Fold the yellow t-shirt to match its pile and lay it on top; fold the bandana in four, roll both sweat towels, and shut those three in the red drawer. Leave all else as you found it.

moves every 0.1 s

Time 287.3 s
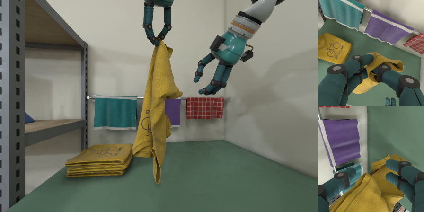C501 R537482343467567566515573433046t500468646i512531647m488531647e622457271 L499443344490576564589478540000t500508646i512496648m488497647e454419256 E492500

R499491509485501505500
R499492508484500505500
R499494508484500505500
R499495507485501504500
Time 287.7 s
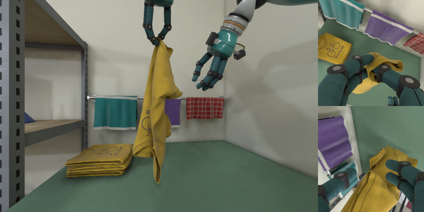C501 R537479346461579548510556417046t500468646i512531647m488531647e617456276 L499443344490576564589478540000t500508646i512496648m488497647e454419256 E492500

R499496506485501504500
R497498506485499504500
R496499507485498504500
R494500508485497504500
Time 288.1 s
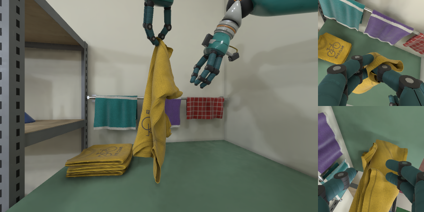C501 R535478348456585529508536407046t500468646i512531647m488531647e609457282 L499443344490576564589478540000t500508646i512496648m488497647e454419256 E492500

R491500507484496504500e474498517
R488501507484496503500
R486501507485496503500
R484501506485496503500
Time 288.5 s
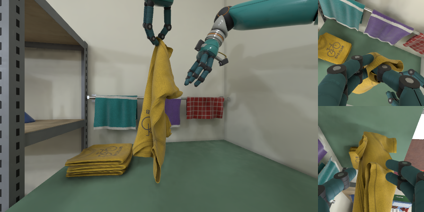C501 R530478351450587505513513402046t500468646i512531647m488531647e596456290 L498443344490576564589478540000t500508646i512496648m488497647e454419256 E492500

R485502504486496503500
R490502502492498502500
hold
R501500500500500500500
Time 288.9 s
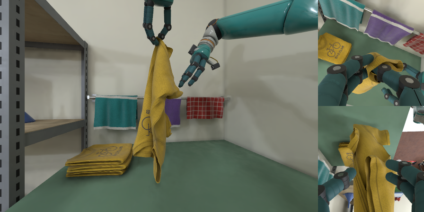C501 R526479351448585492516500401046t500468646i512531647m488531647e586457293 L498443344490576564589478540000t500508646i512496648m488497647e454419256 E492500

R501500500
hold
hold
hold
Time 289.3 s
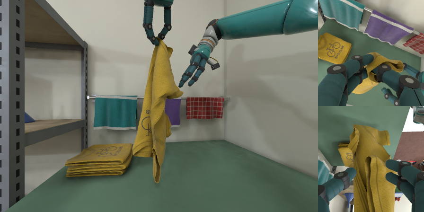C501 R526479351448585491516500401046t500468646i512531647m488531647e586457293 L498443344490576564589478540000t500508646i512496648m488497647e454419256 E492500

hold
hold
hold
hold
hold
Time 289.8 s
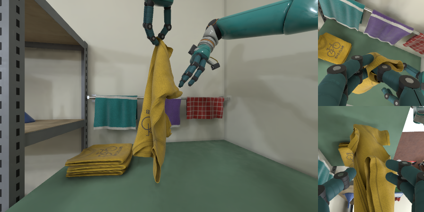C501 R526479351448585492516500401046t500468646i512531647m488531647e586457293 L498443344490576564589478540000t500508646i512496648m488497647e454419256 E492500

hold
hold
R498504500
R495507500
R493509499
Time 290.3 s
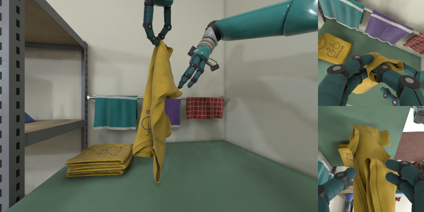C501 R525481351448585492516500401046t500468646i512531647m488531647e586458294 L498443344490576564589478540000t500508646i512496648m488497647e454419256 E492500

R493509499
R494509499
R494508499
R494508499
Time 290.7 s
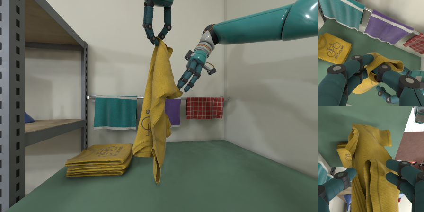C501 R522485351448585492516500401046t500468646i512531647m488531647e586460294 L498443344490576564589478540000t500508646i512496648m488497647e454419256 E492500

R494509500
R494509500
R495508499
R497505499
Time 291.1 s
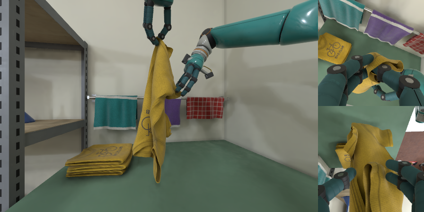C501 R519488350448585491516500401046t500468646i512531647m488531647e586462295 L498443344490576564589478540000t500508646i512496648m488497647e454419256 E492500

hold
hold
hold
Rt500504500i500496500m500496500
Rt500505500i500495500m500495500
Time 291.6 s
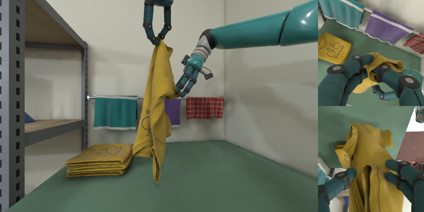C501 R519489350448585491516500401043t500470646i512529647m488529647e586462295 L498443344490576564589478540000t500508646i512496648m488497647e454419256 E492500

Rt500505500i500495500m500495500
Rt500505500i500495500m500495500
Rt500505500i500495500m500495500
Rt500505500i500495500m500495500
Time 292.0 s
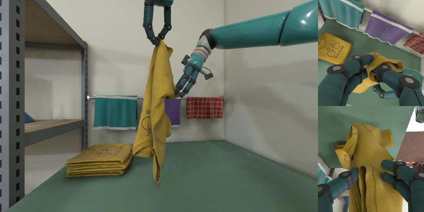C501 R519489350448585492516500401030t500476645i512523647m488523647e586462295 L498443344490576564589478540000t500508646i512496648m488497647e454419256 E492500

Rt500505500i500495500m500495500
Rt500505500i500495500m500495500
Rt500505500i500495500m500495500
Rt500505500i500495500m500495500
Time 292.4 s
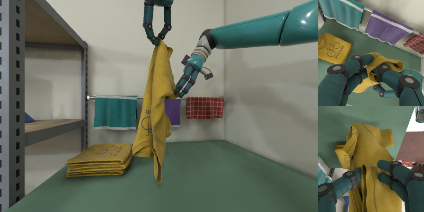C501 R519489350448585492516500401018t500482645i512517647m488518647e586462295 L498443344490576564589478540000t500508646i512496648m488497647e454419256 E492500

Rt500505500i500495500m500495500
Rt500505500i500495500m500495500
Rt500505500i500495500m500495500
Rt500505500i500495500m500495500
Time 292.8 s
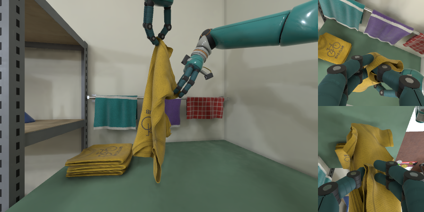C501 R519489350448585492516500401006t500488645i512512647m488512647e586462295 L498443344490576564589478540000t500508646i512496648m488497647e454419256 E492500

Rt500505500i500494500m500495500
Rt500505500i500494500m500495500
Rt500505500i500494500m500495500
Rt500506500i500494500m500494500
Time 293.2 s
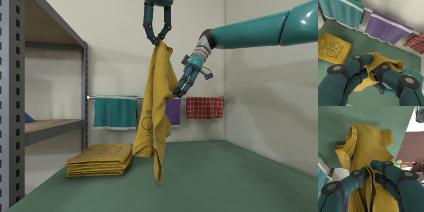C501 R519489350448585492516500401000t500492647i512507648m488508648e586462295 L498443344490576564589478540000t500508646i512496648m488497647e454419256 E492500

Rt500502499i500493499m500493499
Rt500504498i500495498m500494498
Rt500513494i500489495m500490495
Rt500522489i500484492m500484492
Rt500527485i500480489m500480489
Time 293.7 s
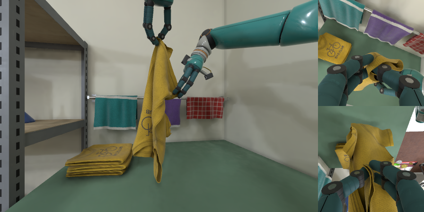C501 R519489350448585492516500401000t500492646i512505648m488506648e586462295 L498443344490576564589478540000t500508646i512496648m488497647e454419256 E492500

hold
hold
hold
hold
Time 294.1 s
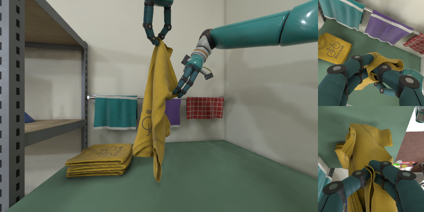C501 R519489350448585492516500401000t500494646i512504647m488506647e586462295 L498443344490576564589478540000t500508646i512496648m488497647e454419256 E492500

hold
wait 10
R508495500503501498500 L500500499500495496500
R516490500506502496500e514488492 L501499498499489492500
R520487499507502495500 L501498497499487490500
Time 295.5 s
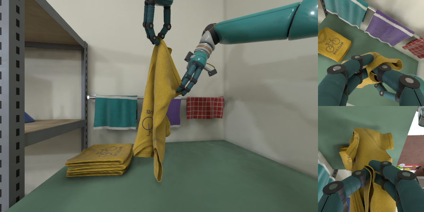C501 R524486351451587498515505401000t500494646i512504647m488506647e589460293 L499443344489577562582471549000t500508646i512496648m488497647e455419256 E492500

R520486498507502494500 L501499497499487490500
R518486499507502494500 L500501498499487490500
R516485499507502495500 L500500498499487490500
R516484498507501495500 L501499498499487490500
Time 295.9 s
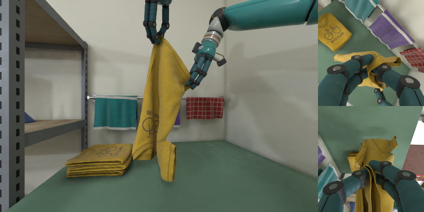C501 R532480350458591508512515402000t500494646i512504647m488506647e595455289 L499443343490580559565460565000t500508646i512496648m488497647e457419256 E492500

R516482498507501494500 L501499497499487490500
R515482498507502494500 L500499496499487490500
R513482497507502495500 L500500497499488490500
R513481497507502495500 L500500497499488491500
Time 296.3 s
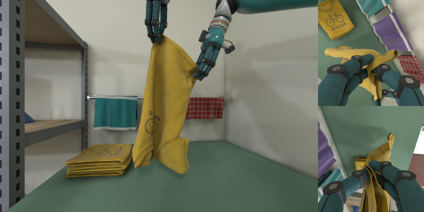C501 R538472350466592519512524404000t500494646i512504647m488506647e599451286 L499443341491582557545453576000t500508646i512496648m488497647e457419256 E492500

R513480497507502495500 L501500497499488492500
R512479497507502495500 L501500496499488493500
R510479496508502495500e505486491 L501500496499488493500
R510480496507502495500 L500500496499489493500
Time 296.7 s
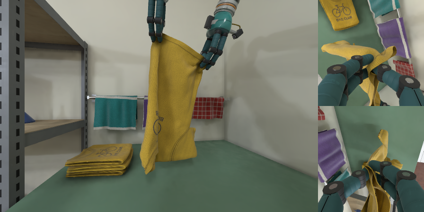C501 R544462348474591531511535407000t500495646i512504647m488506647e602446282 L499443340490584554525450583000t500507646i512496648m488497647e459419256 E492500

R509479495507501495500 L500500496499489493500
R508478495507501495500 L500500497499490493500
R508478495506502495500 L501500497499490493500
R508479495506502496500 L500500496499490493500
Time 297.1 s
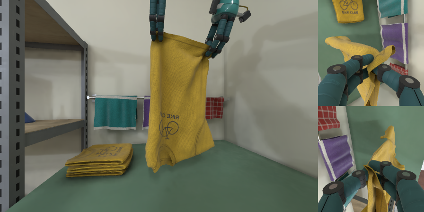C501 R547453347481590540512543410000t500495646i512504647m488506647e603441279 L500443338491585551506449586000t500507646i512496648m488497647e459419255 E492500

R507479494506501496500 L500500496499490494500
R506478494506501496500 L500501496499490494500
R505479495506502496500 L501501496499491494500
R503487497
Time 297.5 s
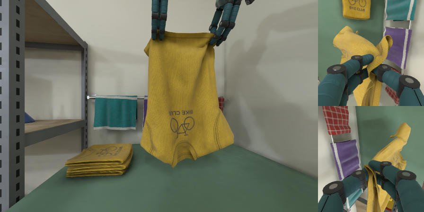C501 R550444344487587548512550414000t500495646i512504647m488506647e603437277 L500443336492587549490450586000t500507646i512496648m488497647e459419255 E492500

hold
L500500500500500500500
hold
hold
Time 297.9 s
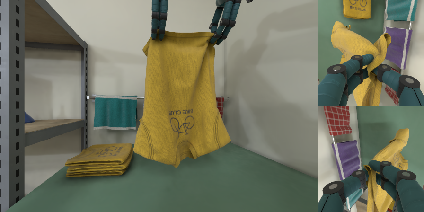C501 R550444344487587548512550414000t500495646i512504647m488506647e603437276 L500443336492587549490450586000t500507646i512496648m488497647e458419255 E492500

hold
hold
hold
E490500
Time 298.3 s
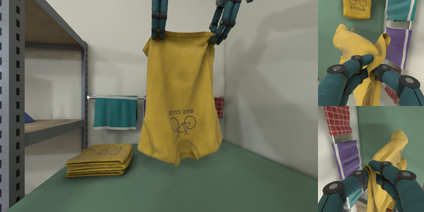C501 R550444344487587548512550414000t500495646i512504647m488506647e603437277 L500443336492587549490450586000t500507646i512496648m488497647e458419255 E492500

E476500
E469500
E476500
hold
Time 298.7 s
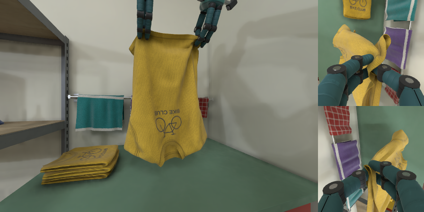C501 R537444349482587546522550416000t500495646i512504647m488506647e597437287 L488443335487587548480450584000t500507646i512496648m488497647e456419250 E486500

hold
hold
hold
hold
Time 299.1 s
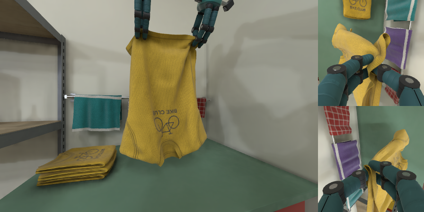C501 R536444349481587546522550416000t500495646i512504647m488506647e596437288 L487443335486587548480450584000t500507646i512496648m488497647e456419249 E485500

hold
hold
hold
hold
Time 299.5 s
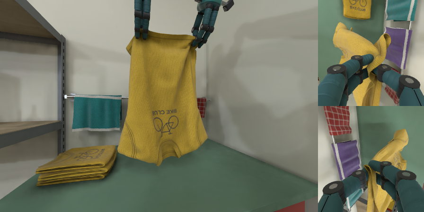C501 R536444349481587546522550416000t500495646i512504647m488506647e596437288 L487443335486587548480450584000t500507646i512496648m488497647e456419249 E485500

hold
hold
hold
hold
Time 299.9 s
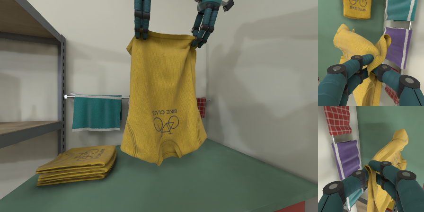C501 R536444349481587546522550416000t500495646i512504647m488506647e596437288 L487443335486587548480450584000t500507646i512496648m488497647e456419249 E485500

hold
hold
hold
R499499505505500501500 L498500505504499501500
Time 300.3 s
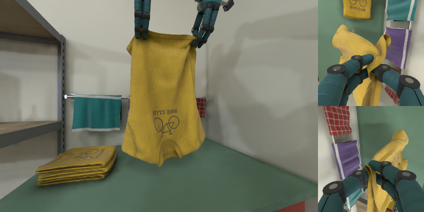C501 R536444349481586547522550417000t500495646i512504647m488506647e596437288 L487443335486586549480449584000t500507646i512496648m488497647e456419249 E485500

R498499509509500501500 L497500509509499502500
R497500510510500502500e510503496 L497499510511500502500
R496500511511500502500 L496499511511500502500
R497499511511501502500 L496499511510499502500
